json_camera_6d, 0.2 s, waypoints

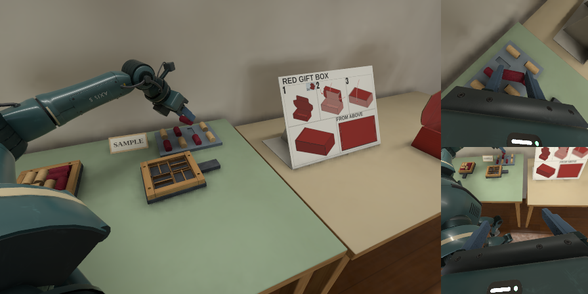R 358 65 -37, -38 13 91, 83 -39 40, 110. L -115 -105 681, 40 34 85, 78 35 -51, 45. Base. Head 34 34. Camera 1248, 0 -83 -56
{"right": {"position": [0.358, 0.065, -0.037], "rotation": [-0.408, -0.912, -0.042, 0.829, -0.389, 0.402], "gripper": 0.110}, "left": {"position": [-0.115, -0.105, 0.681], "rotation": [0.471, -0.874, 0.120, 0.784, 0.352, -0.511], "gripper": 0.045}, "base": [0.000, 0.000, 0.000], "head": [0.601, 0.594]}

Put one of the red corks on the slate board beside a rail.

{"right": {"position": [0.358, 0.065, -0.037], "rotation": [-0.408, -0.912, -0.042, 0.829, -0.389, 0.402], "gripper": 0.110}, "left": {"position": [-0.116, -0.094, 0.660], "rotation": [0.371, -0.910, 0.187, 0.873, 0.273, -0.403], "gripper": 0.039}, "base": [0.000, 0.000, 0.000], "head": [0.601, 0.594]}
